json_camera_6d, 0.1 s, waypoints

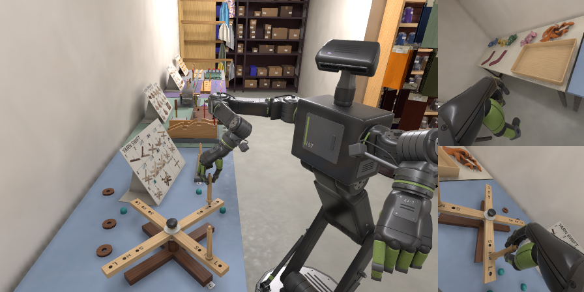R -32 125 1034, -5 90 43, -97 6 -24, 8, tips 15 36 124, 24 59 125, 6 59 125, -10 43 56, -22 42 51. L 287 212 506, -2 91 42, 57 -34 75, 38, tips 15 -11 114, 15 -83 115, 6 -43 74, -10 -40 66, -21 -39 59. Base. Camera 772, 1 -91 -42
{"right": {"position": [-0.032, 0.125, 1.034], "rotation": [0.246, 0.427, -0.870, -0.968, 0.060, -0.245], "gripper": 0.008, "thumb": [0.015, 0.036, 0.124], "index": [0.024, 0.059, 0.125], "middle": [0.006, 0.059, 0.125], "ring": [-0.010, 0.043, 0.056], "little": [-0.022, 0.042, 0.051]}, "left": {"position": [0.287, 0.212, 0.506], "rotation": [-0.824, -0.251, 0.508, 0.567, -0.337, 0.752], "gripper": 0.038, "thumb": [0.015, -0.011, 0.114], "index": [0.015, -0.083, 0.115], "middle": [0.006, -0.043, 0.074], "ring": [-0.010, -0.040, 0.066], "little": [-0.021, -0.039, 0.059]}, "base": [0.000, 0.000, 0.000]}

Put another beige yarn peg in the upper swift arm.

{"right": {"position": [-0.030, 0.127, 1.033], "rotation": [0.246, 0.423, -0.872, -0.968, 0.059, -0.244], "gripper": 0.000, "thumb": [0.016, 0.045, 0.121], "index": [0.023, 0.054, 0.123], "middle": [0.006, 0.056, 0.124], "ring": [-0.010, 0.041, 0.056], "little": [-0.021, 0.041, 0.052]}, "left": {"position": [0.287, 0.212, 0.505], "rotation": [-0.821, -0.250, 0.513, 0.571, -0.331, 0.752], "gripper": 0.037, "thumb": [0.015, -0.012, 0.114], "index": [0.015, -0.083, 0.115], "middle": [0.006, -0.043, 0.073], "ring": [-0.010, -0.040, 0.066], "little": [-0.020, -0.038, 0.059]}, "base": [0.000, 0.000, 0.001]}
